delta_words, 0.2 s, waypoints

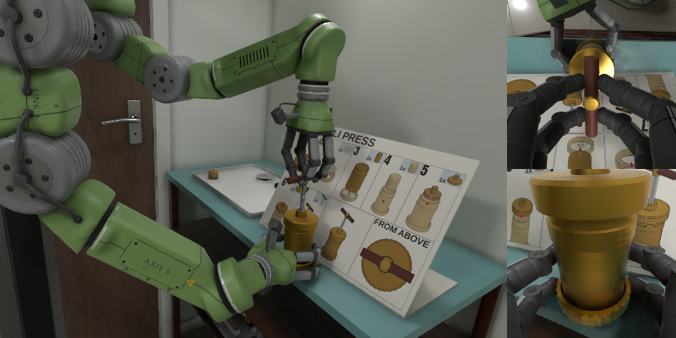R 113 381 666, 55 18 82, 83 0 -56, 51, tips 18 -32 146, 18 35 146, -18 42 146, -18 -39 146. L 114 214 666, 0 100 -1, -55 1 84, 7, tips 18 11 146, 18 -12 146, -18 -11 146, -18 12 146. Base. Camera 411, 2 29 96, 100 -5 0

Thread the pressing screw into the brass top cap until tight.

R left 1 away 1 tipaway 0 close 14t501533487i498453480m498450482r498548482 L up 2 cw 12 close 7t500470481i500542470m500541470r500458470 B500500499
